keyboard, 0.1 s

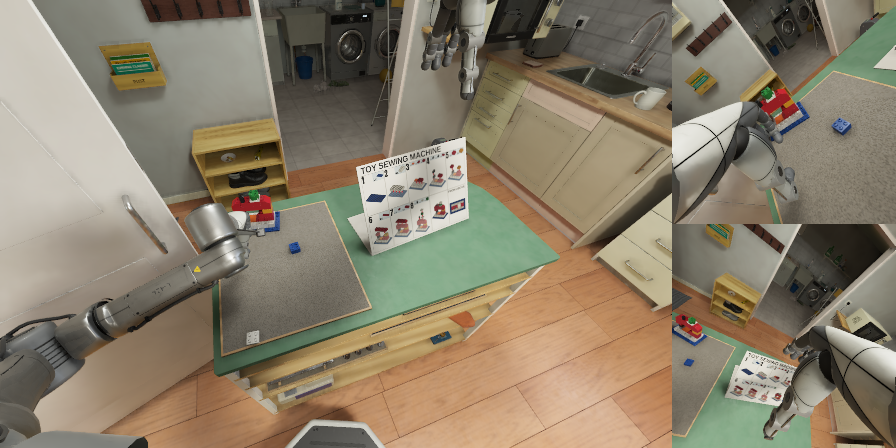R 168 147 442, 0 100 0, -12 0 99, 104, tips 9 -10 133, 25 112 135, 6 113 135, -11 113 131. L -244 588 457, 0 100 2, 17 2 -99, 26, tips 15 -21 122, 17 -80 124, 7 -47 80, -11 -43 71. Base. Camera 737, 0 74 67, 100 0 0

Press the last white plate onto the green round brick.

L> d3 f9 s25 q1
